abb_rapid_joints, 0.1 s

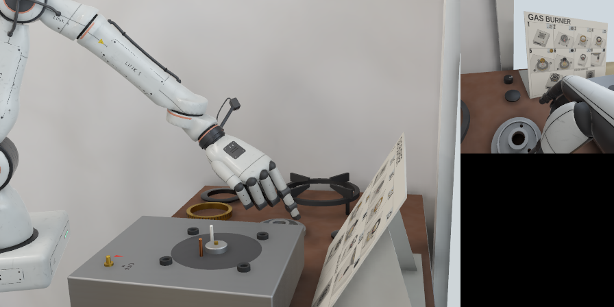R joints -6 13 121 -80 30 130, 674 -9 82, 38 20 -90, 49 -87 1, 93, tips 22 -11 177, 22 145 177, 9 62 105, -14 57 94, -31 56 85. Torso joints 439. Base. Camera 456 -1240 514, 10 97 -24, 99 -11 -4
MoveAbsJ [-5.9,12.5,121.4,-80.3,30.4,129.6], vmax, fine, tool0;
g_MoveTo 93.3;
Set_thumb [21.5,-11.5,176.5];
Set_index [21.7,144.7,177.4];
Set_middle [8.6,61.7,105.4];
Set_ring [-14.2,57.1,94.2];
Set_little [-30.6,55.9,84.7];
Set_torso [439.0];
Set_base [0.0,0.0,0.0];

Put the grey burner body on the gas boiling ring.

MoveAbsJ [-7.1,16.4,119.3,-83.4,29.3,133.7], vmax, fine, tool0;
Set_thumb [21.5,-11.2,176.3];
Set_index [21.7,145.0,177.7];
Set_middle [8.6,61.6,104.7];
Set_ring [-14.3,57.4,94.1];
Set_little [-30.2,55.9,84.8];
